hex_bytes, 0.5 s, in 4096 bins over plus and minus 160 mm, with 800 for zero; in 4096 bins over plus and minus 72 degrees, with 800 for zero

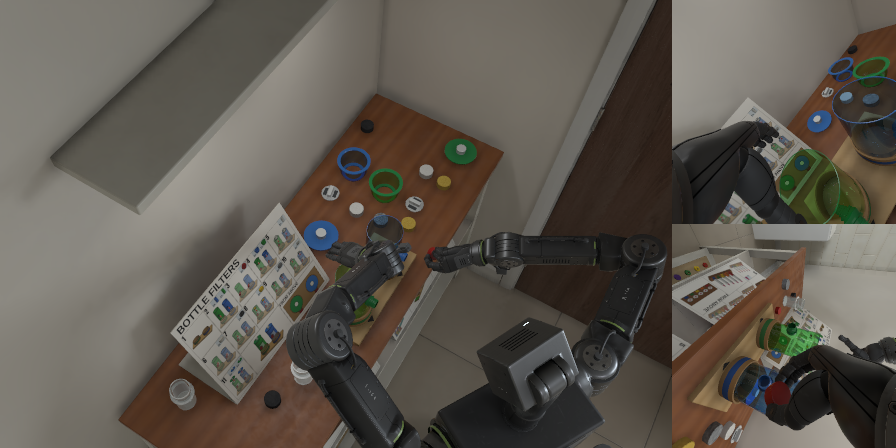R 263 1538 867, -48 57 67, -79 5 -62, 24, tips 13 21 104, 20 57 105, 6 58 105, -8 35 47, -18 34 43. L 52 1462 790, 0 100 0, 68 0 -73, 81, tips 13 22 97, 18 -101 97, 3 -102 98, -10 -102 95, -23 -98 78. Base. Camera 1704, 0 85 53, 100 0 0

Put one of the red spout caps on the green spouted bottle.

950DA37CD6EC5746C1E0D800800800800800800800800800800800800800800800800800800800800800000800800800800800800800800800800800800800800800800800800
